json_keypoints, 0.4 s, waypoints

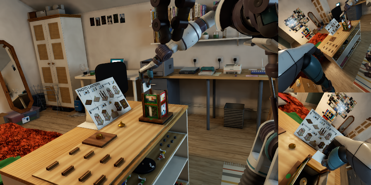R 493 -635 246, 5 -12 -99, 94 -33 8, 0, tips 21 50 152, 33 67 154, 9 66 154. L 247 454 572, 0 0 -100, -71 70 0, 119, tips 22 14 152, 30 -130 154, 6 -130 154. Base. Camera 294 758 568, 17 -95 -25, -98 -16 -8
{"right": {"points": [487.4, -620.7, 364.8, 483.9, -631.4, 244.9, 502.8, -637.9, 246.6], "thumb": [21.3, 50.0, 152.4], "index": [33.5, 67.2, 154.0], "middle": [8.9, 66.4, 154.4]}, "left": {"points": [246.9, 453.5, 691.6, 197.5, 502.9, 571.8, 296.4, 405.2, 571.4], "thumb": [21.5, 13.7, 151.9], "index": [29.9, -129.6, 153.6], "middle": [5.8, -130.2, 154.5]}, "base": [0.0, 0.0, 0.000]}

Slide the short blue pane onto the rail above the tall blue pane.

{"right": {"points": [488.8, -619.3, 357.0, 485.1, -629.4, 237.1, 504.0, -635.9, 238.7], "thumb": [23.3, 69.0, 145.4], "index": [31.6, 57.4, 150.4], "middle": [7.9, 54.4, 147.4]}, "left": {"points": [246.9, 453.5, 691.9, 197.6, 503.0, 572.1, 296.4, 405.3, 571.7]}}
